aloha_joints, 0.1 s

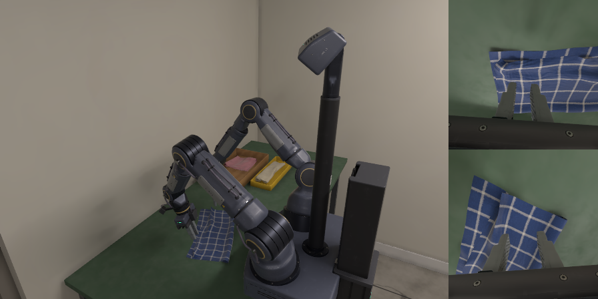R joints -13 50 -20 97 -10 36 46, 489 -204 79, -1 -1 -100, -62 -78 1, 38. L joints -18 59 -7 87 -3 53 33, 456 53 78, -27 -12 -95, 27 -96 4, 19. Torso joints 582. Base. Camera -215 876 922, 48 -78 -40, -86 -51 -4
[-0.306, 1.026, -0.131, 1.516, -0.051, 0.925, 0.577, 0.18, -0.222, 0.865, -0.347, 1.698, -0.166, 0.624, 0.799, 0.35, 0.582, 0.000, 0.000, 0.000]

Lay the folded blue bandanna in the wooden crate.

[-0.295, 1.033, -0.049, 1.482, -0.175, 0.917, 0.293, 0.18, -0.234, 0.803, -0.337, 1.818, -0.230, 0.589, 0.705, 0.35, 0.582, 0.000, 0.000, 0.000]
